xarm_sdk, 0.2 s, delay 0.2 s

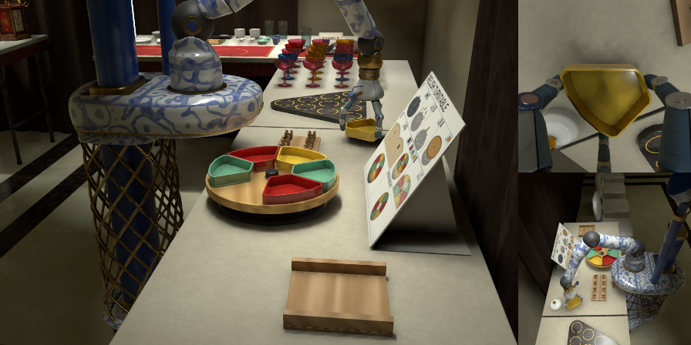R 518 203 44, 0 0 -100, -50 86 0, 116, tips 0 -67 147, 59 33 147, -57 31 147. Base. Camera 481 -1402 574, -17 90 -39, 99 17 -2
arm.set_servo_cartesian([518.5, 202.5, 43.5, -179.9, 0.2, -149.8])
arm.set_gripper_position(696)
arm.move_thumb(0.0, -66.9, 147.4)
arm.move_index(58.5, 33.0, 146.6)
arm.move_middle(-56.6, 30.9, 147.4)
base.move(0.0, 0.0, 0.0)

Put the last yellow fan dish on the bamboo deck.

arm.set_servo_cartesian([491.9, 150.0, 110.5, -180.2, -0.2, -161.6])
arm.set_gripper_position(589)
arm.move_thumb(0.0, -56.1, 148.6)
arm.move_index(38.5, 22.1, 147.8)
arm.move_middle(-39.5, 27.0, 148.5)
base.move(-0.1, 0.0, 0.0)
